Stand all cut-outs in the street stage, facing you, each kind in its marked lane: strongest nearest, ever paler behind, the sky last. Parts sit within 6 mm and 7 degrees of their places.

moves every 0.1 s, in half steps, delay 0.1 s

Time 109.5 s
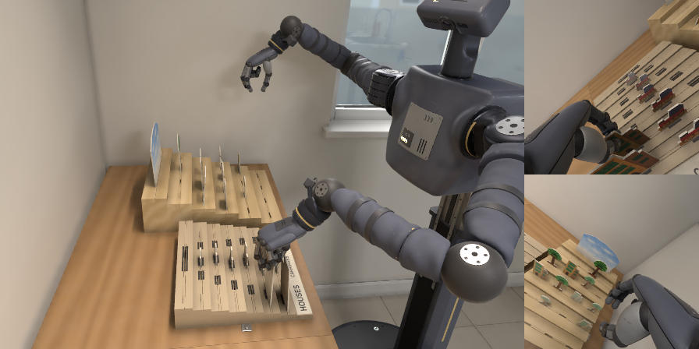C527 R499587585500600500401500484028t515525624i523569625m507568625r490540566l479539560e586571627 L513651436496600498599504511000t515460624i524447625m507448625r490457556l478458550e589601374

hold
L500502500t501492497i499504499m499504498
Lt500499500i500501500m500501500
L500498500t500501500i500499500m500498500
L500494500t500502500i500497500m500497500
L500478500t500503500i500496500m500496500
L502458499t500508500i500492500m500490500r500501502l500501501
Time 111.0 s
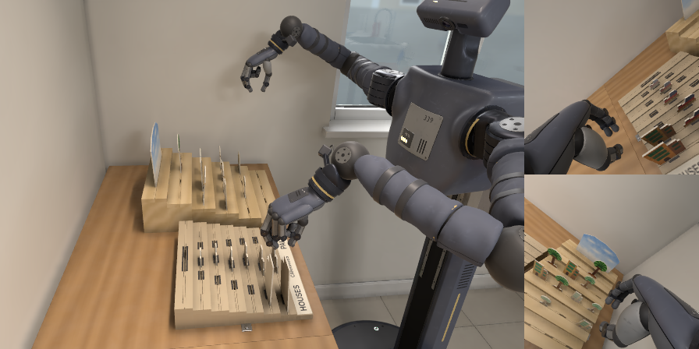C527 R499587585500600500401500484028t515525624i523569625m507568625r490540566l479539560e586571627 L518623419497600499599503513019t515470624i524436625m507436625r490460565l478461557e599585363

L525434420502498499500e565464474
L526434418501498497500
L526436415l501500501
L525438416499498498500
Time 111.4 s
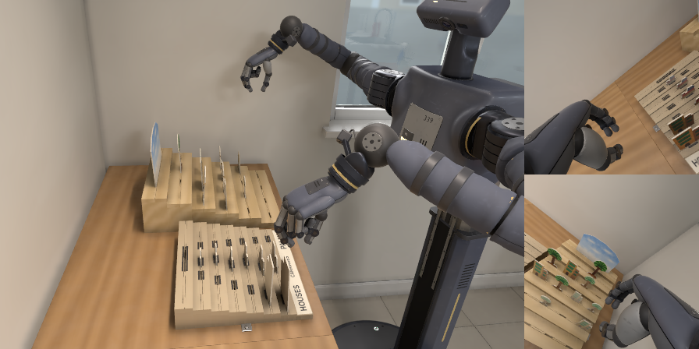C527 R499587585500600500401500484028t515525624i523569625m507568625r490540566l479539560e586571627 L524608401498600500599502514019t515470624i524436625m507436625r490460566l478461559e613578358

L524438419
L524442423501498497500
L522452433
L517460444
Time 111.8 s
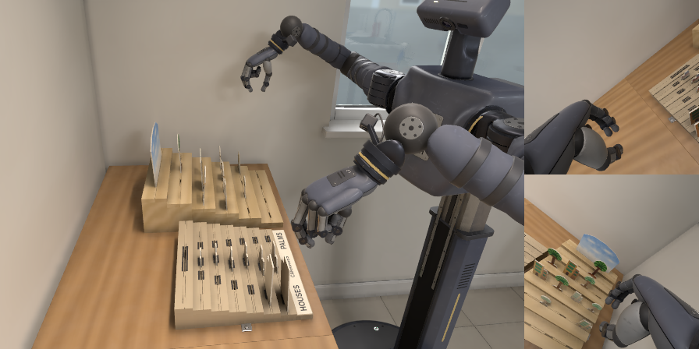C527 R499587585500600500401500484028t515525624i523569625m507568625r490540566l479539560e586571627 L530595383500600500599500515019t515470624i524436625m507436625r490460566l479461560e623573356

L512470458
L509478469
L504488482
hold
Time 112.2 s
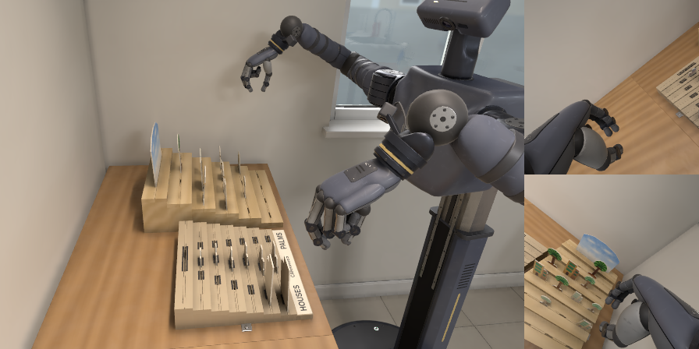C527 R499587585500600500401500484028t515525624i523569625m507568625r490540566l479539560e586571627 L533588374500600500599500515019t515470624i524436625m507436625r490460566l479461560e627572356

hold
hold
hold
R487510487t500504500i500497500m500496500
R469522471i500496500
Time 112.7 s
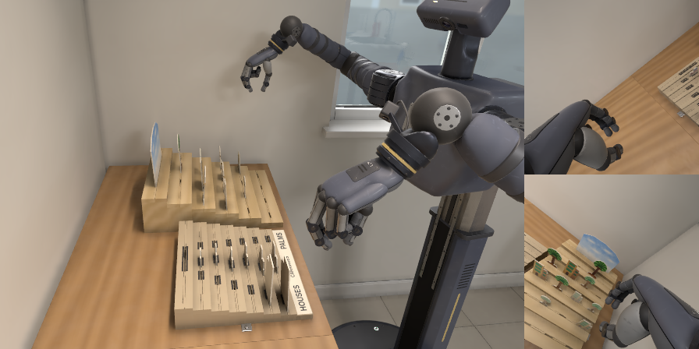C527 R499587585500600500401500484028t515525624i523569625m507568625r490540566l479539560e586571627 L533587373500600500599500515019t515470624i524436625m507436625r490460566l479461560e627572356

R456534457t500501500i500499500m500499500
R445540449t501505499i500498500m500498500l500500499
R438548439t500501500m500499500l500501500
R434552435t500505499i500498500m500497500l500500499
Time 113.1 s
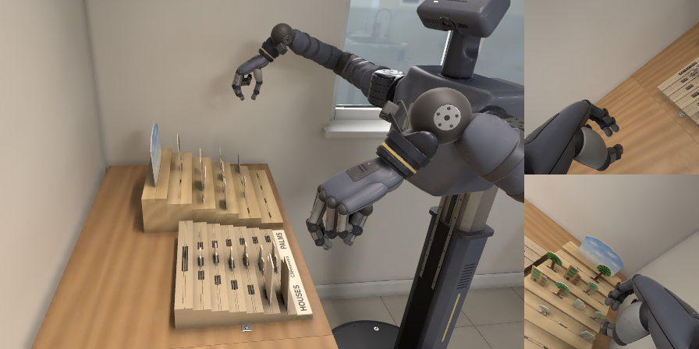C527 R490594576500600500401500484022t515529624i523566625m507565625r490540566l479539560e577571625 L533587373500600500599500515019t515470624i524436625m507436625r490460566l479461560e627572356

R433556433t500499500i500501500m499500500l500500501
R433556433i501500500
R434558435m500501500
R434558437i500499500e425510457
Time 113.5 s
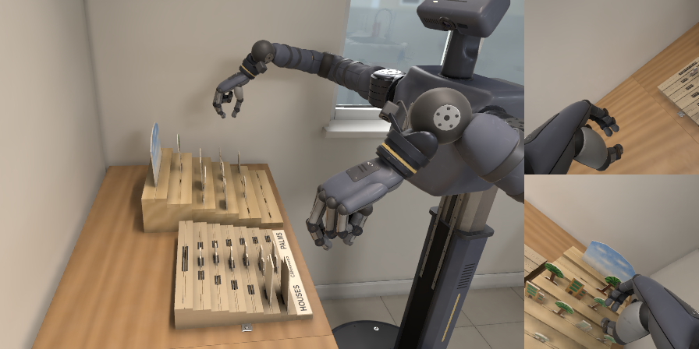C527 R476606562500600500401500484019t515531624i523565625m506564625r490540566l479539560e559572619 L533587373500600500599500515019t515470624i524436625m507436625r490460566l479461560e627572356

R436560440
R441560445l500500499
R455560455
R468552467
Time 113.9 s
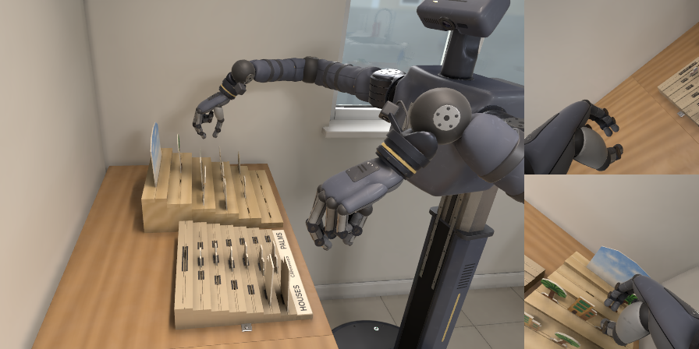C527 R463617550500600500401500484019t515530624i524564625m506564625r490540566l479539560e544575609 L533587373500600500599500515019t515470624i524436625m507436625r490460566l479461560e627572356

R480544483
R493536495
R500522500
hold
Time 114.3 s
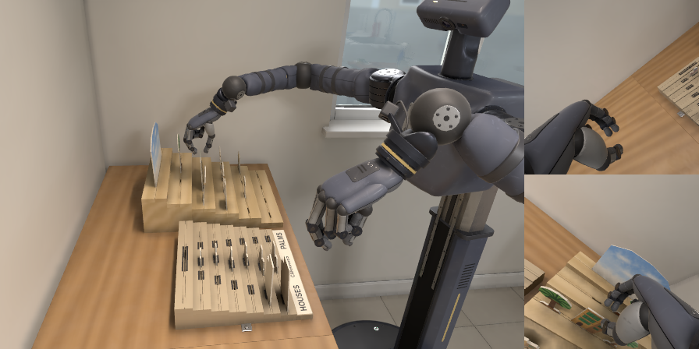C527 R457629544500600500401500484019t515530624i524564625m506564625r490540566l478539559e540579604 L533587373500600500599500515019t515470624i524436625m507436625r490460566l479461560e627572356

hold
hold
R500514500
R500528500
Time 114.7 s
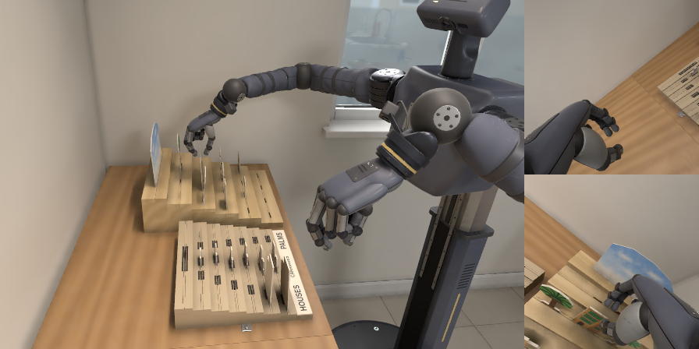C527 R457630544500600500401500484019t515530624i524564625m506564625r490540566l478539559e540579604 L533587373500600500599500515019t515470624i524436625m507436625r490460566l479461560e627572356

R500538500
R500540500t500503500i500497500m500496500
R501536502t500504500i500496500m500495500
R501524502i500496500m500495500
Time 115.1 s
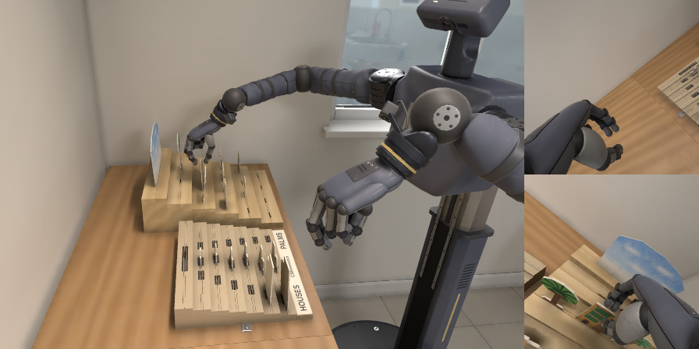C527 R457639544500600500401500484016t515531624i524563625m506562625r490540566l478539559e540581604 L533587373500600500599500515019t515470624i524436625m507436625r490460566l479461560e627572356

R500512500t500503500i500495500m500495500
R500504500t500503500i500495500m500495500
Rt500503500i500495500m500495500
Rt500503500i500495500m500495500
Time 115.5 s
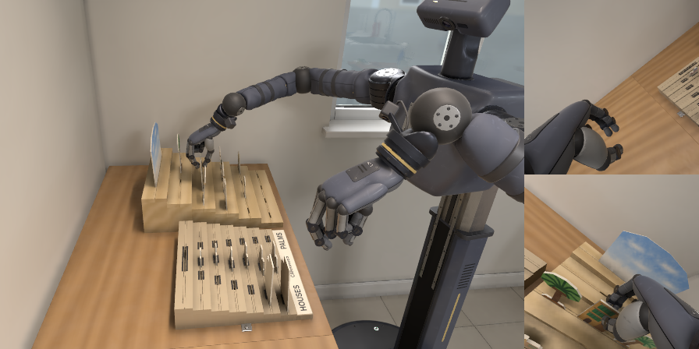C527 R457641544500600500401500484006t515535624i524557625m506556625r490540566l478539559e540583604 L533587373500600500599500515019t515470624i524436625m507436625r490460566l479461560e627572356

Rt500503500i500495500m500495500
Rt500504500i500496500m500497500
Rt500503499i499498499m500498499
Rt501510496i499496498m499496497r500501498l500500498
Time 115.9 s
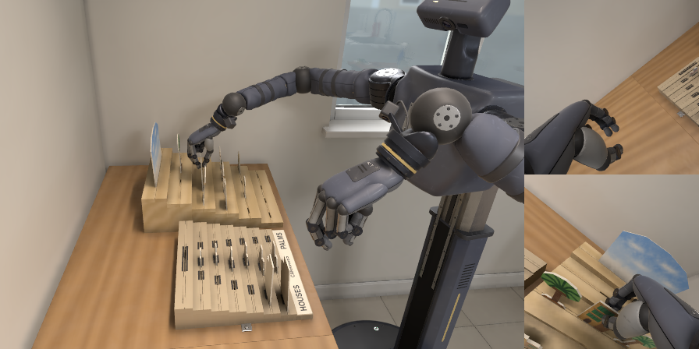C527 R457641544500600500401500484000t515537625i524552626m507552626r490540566l478539559e540583604 L533587373500600500599500515019t515470624i524436625m507436625r490460566l479461560e627572356

R500496500t502516494i498494497m499493496r500500497l501500497
R500480500m499493496r500500497
R500460500t501516494i498493497m499492496r500500497l501501497e498482501
R500440500r500500497
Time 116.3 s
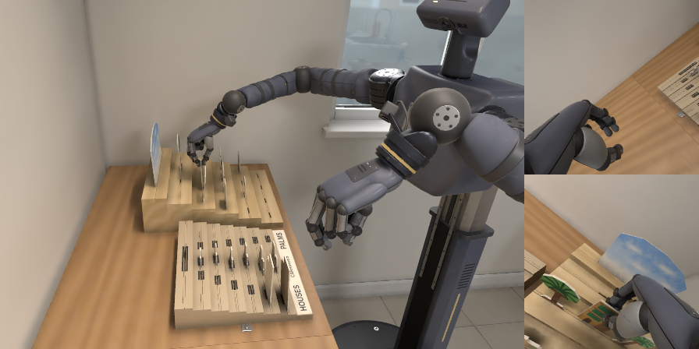C527 R457638544500600500401500484000t515539624i523552625m506552625r490540563l479539556e540582604 L533587373500600500599500515019t515470624i524436625m507436625r490460566l479461560e627572356

R502424499i499492497m500492496r500500497l500501498
R501408497r500500497l500500498
R502398495
R507402483r500501497l500501498
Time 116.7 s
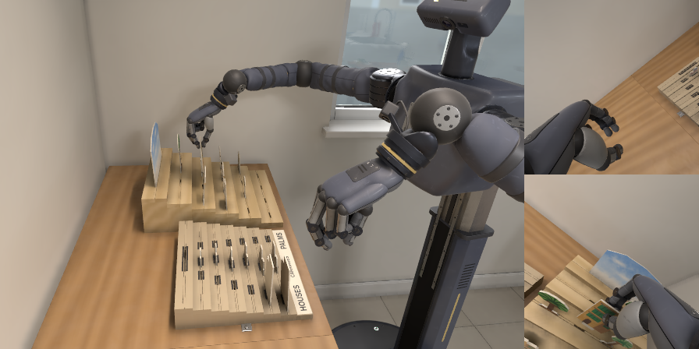C527 R457621544499600500401499484000t515539624i524552625m507552625r490540559l479540553e540577604 L533587373500600500599500515019t515470624i524436625m507436625r490460566l479461560e627571356

R514416466501500502500
R525438443e478478480
R533460423r499501499l500501499e474482471
R537482410500500500500e470490463
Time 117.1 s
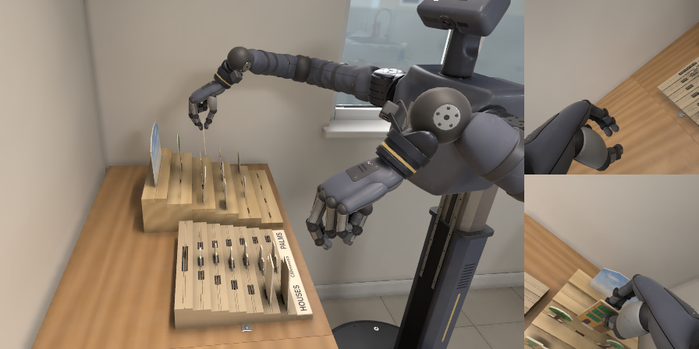C527 R460605537498600500401498484000t515539624i524552625m507552625r491541557l479541552e537572602 L533587373500600500599500515019t515470624i524436625m507436625r490460566l479461560e627571356

R540500401e465496457
R541512399499500503500r500502499
R540520401 L500498500
R541528403
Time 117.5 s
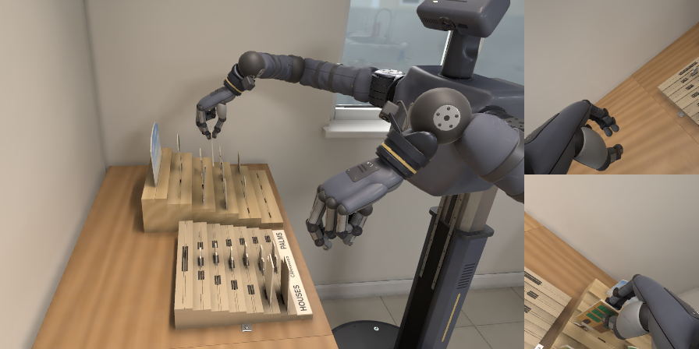C527 R470605513497600500401497484000t515539624i524552625m507552625r490543556l478542551e529571592 L533587373500600500599500515019t515470624i524436625m507436625r490460566l479461560e627572356

R541530403
R541534403498500501500e466510428
R540538406e469510426
R541538408499500503500e473512424
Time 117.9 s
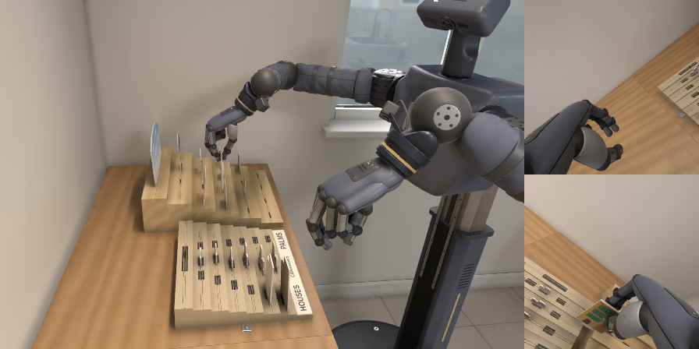C527 R479612492497600499401497484000t515539624i524552625m507552625r490543556l478542551e521574578 L533587373500600500599500515019t515470624i524436625m507436625r490460566l479461560e627571356

R541540408
R538540407
R539544409501500502500
R539546409e492522412
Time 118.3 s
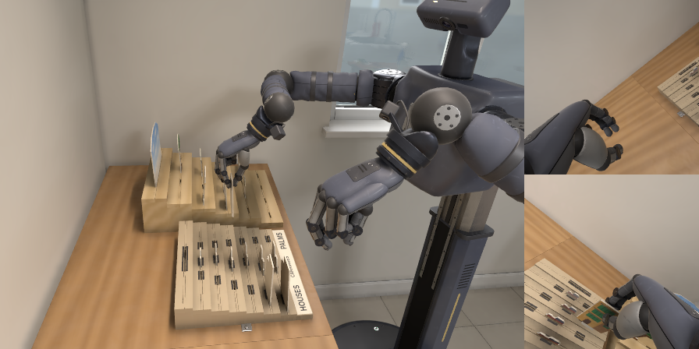C527 R487620472495600499401495485000t515539624i524552625m507552625r490543556l478542551e516578560 L533587373500600500599500515019t515470624i524436625m507436625r490460566l479461560e627572356

R537548410e498524411
R538548411498500501500e504526411
R537552414499500503500e510528410
R534550420e515528419
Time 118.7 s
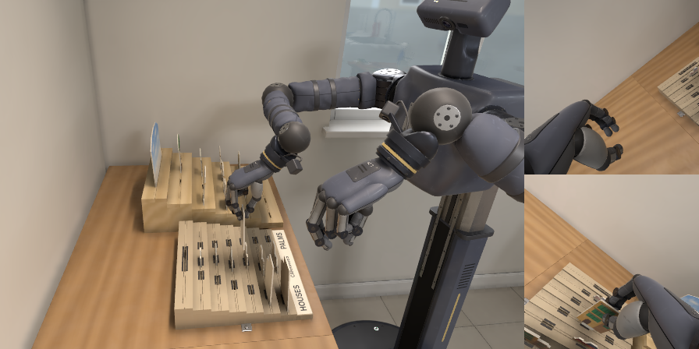C527 R496631452495600499401495485000t515539624i524552625m507552625r490543556l478542551e515583540 L533587373500600500599500515019t515470624i524436625m507436625r490460566l479461560e627572356

R530552431e518528428
R523548448498500501500
R514544466t502515494
R506538486
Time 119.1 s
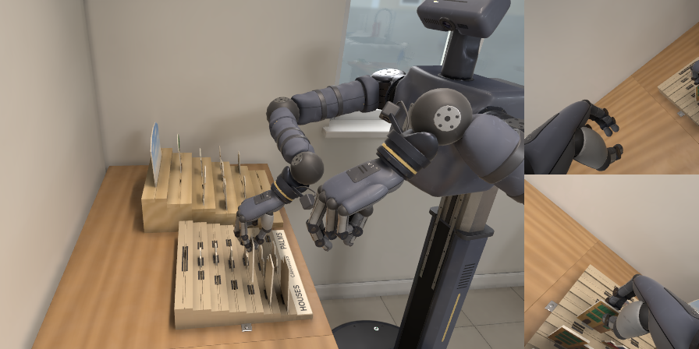C527 R502642438494600499401494485000t515539624i524552625m507552625r490543556l478542551e519589524 L533587372500600500599500515019t515470624i524436625m507436625r490460566l479461560e627572356

R504532498
R501518502
hold
hold
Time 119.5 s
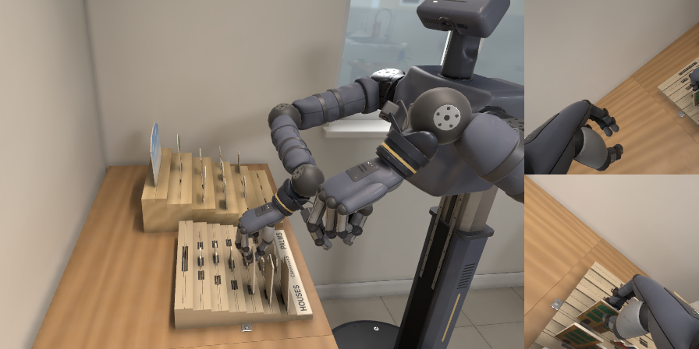C527 R502648437494600499401493485000t516539624i524552625m507552625r490543556l478542551e520593522 L533587373500600500599500515019t515470624i524436625m507436625r490460566l479461560e627572356

hold
R500502500501498502500
R501506502499496503500
R501508502499498503500
R501510502
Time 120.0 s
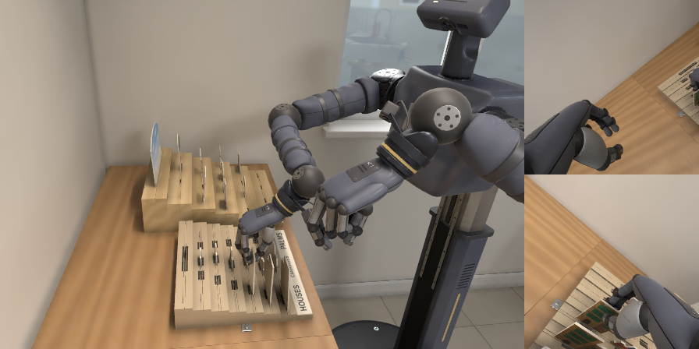C527 R502648437492600499402492483000t516539624i524552625m507552625r490543556l478542551e520593522 L533587373500600500599500515019t515470624i524436625m507436625r490460566l479461560e627572356

R500510500
R500510500
R500508500
R500508500
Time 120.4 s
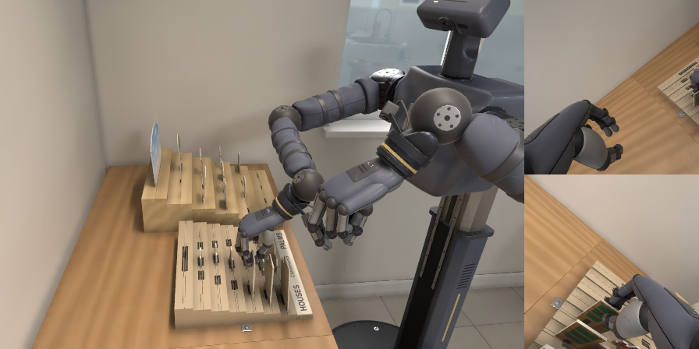C527 R502651437492600499402492483000t516539624i524552625m507552625r490543556l478542551e521595522 L533587373500600500599500515019t515470624i524436625m507436625r490460566l479461560e627572356

R500510500
R501510502
R501506502
hold
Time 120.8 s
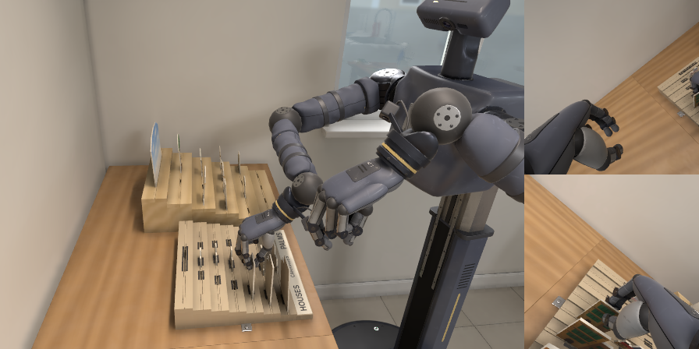C527 R502653437492600499402492483000t516539624i524552625m507552625r490543556l478542551e521596522 L533587373500600500599500515019t515470624i524436625m507436625r490460566l479461560e627572356

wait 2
R500504500t501511496i498494498m499494497
Rt500504499i499498499m500498499
R500502500t500499500i500501500m500501500
R499496503t500498500i500502500m500502500
R498478501t500497500i500503500m500503500e495482503
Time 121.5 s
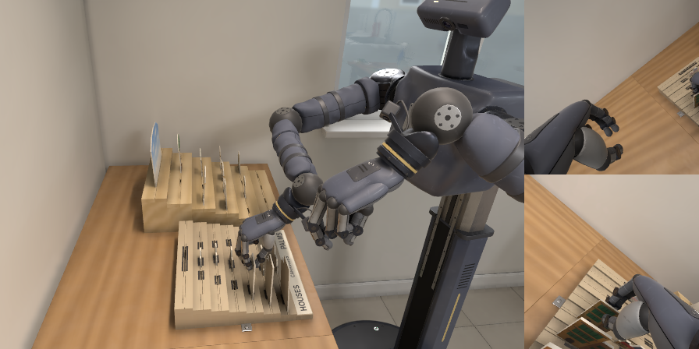C527 R502653437492600499402492483000t516538624i524553625m507552625r490543556l478542551e521596522 L533587373500600500599500515019t515470624i524436625m507436625r490460566l479461560e627572356

R498458501t500496500i500504500m500504500
R499448507t500492500i500510500m500510500r500498504l501498502
R497448517t500495500l500499503
R489452544501500497500r500498507l500498506
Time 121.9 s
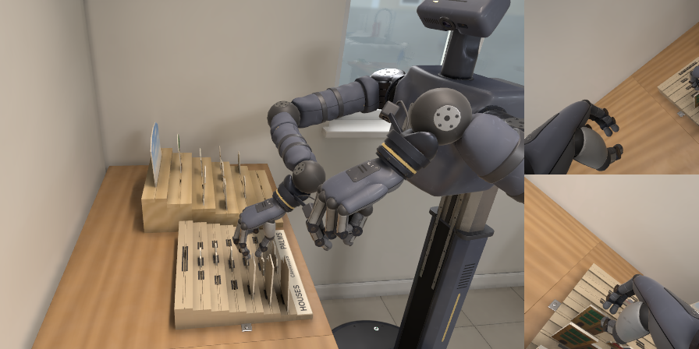C527 R502644438492600499402492483014t516531624i524560625m507560625r490542558l479541552e520592523 L533587372500600500599500515019t515470624i524436625m507436625r490460566l479461560e627572356

R479458573r500500504l500499504e480472571
R473466592501500497500r500500504l500500502e482474592
R473472601500500496500l501500502e488480605
R473478606r500500502e496484607
